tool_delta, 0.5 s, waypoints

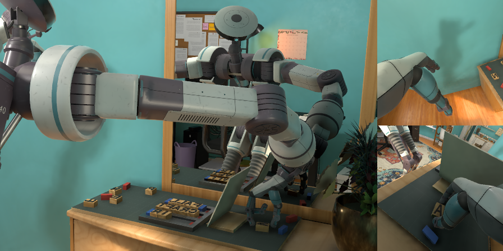R 276 604 1542, 0 98 -21, -97 5 23, 32, tips 21 22 153, 22 94 154, 9 54 93. L -597 164 1883, 0 100 0, -25 0 -97, 119, tips 22 14 152, 30 -130 154, 6 -130 154. Camera 649, 1 17 98, 100 -3 0

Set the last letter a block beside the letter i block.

R500500503500500500490t500507500i500492500m500500500 L500501500
